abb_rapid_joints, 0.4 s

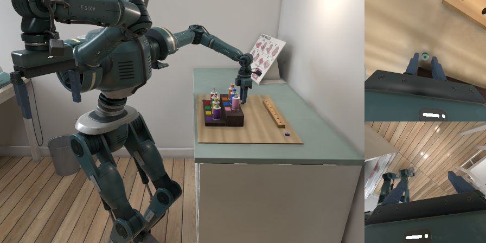R joints 122 -11 85 94 57 98 92, 340 -486 338, 0 0 -100, 0 -100 0, 110. L joints 54 99 -75 92 -85 68 -142, 306 589 33, 0 0 -100, 70 -71 0, 33. Torso joints 374. Base. Camera 934 -822 568, -54 74 -40, 81 59 0
T_ROB_R: MoveAbsJ [121.9,-10.7,84.6,94.4,57.5,97.9,92.4], vmax, fine, tool0;
T_ROB_R: g_MoveTo 110.0;
T_ROB_L: MoveAbsJ [53.7,98.7,-75.5,92.4,-85.3,68.4,-142.2], vmax, fine, tool0;
T_ROB_L: g_MoveTo 32.5;
Set_torso [374.5];
Set_base [0.0,0.0,0.0];

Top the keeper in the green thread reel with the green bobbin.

T_ROB_L: MoveAbsJ [52.9,97.9,-76.4,91.8,-85.4,66.7,-142.1], vmax, fine, tool0;
T_ROB_L: g_MoveTo 14.5;
Set_base [-0.1,0.2,0.0];
